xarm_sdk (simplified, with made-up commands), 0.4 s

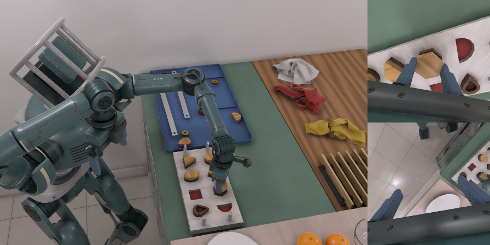R 325 -136 443, 0 0 -100, 0 100 0, 110. L 531 200 65, 0 1 -100, 14 -99 0, 46. Base. Camera 837 -689 1239, -34 65 -68, 88 47 0
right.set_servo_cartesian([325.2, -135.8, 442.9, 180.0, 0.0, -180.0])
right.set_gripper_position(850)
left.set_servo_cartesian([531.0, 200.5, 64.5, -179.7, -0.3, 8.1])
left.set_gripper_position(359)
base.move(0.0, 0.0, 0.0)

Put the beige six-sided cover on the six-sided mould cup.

left.set_servo_cartesian([531.1, 199.6, 56.2, -179.8, -0.3, 8.1])
left.set_gripper_position(284)
base.move(-0.1, 0.1, 0.0)
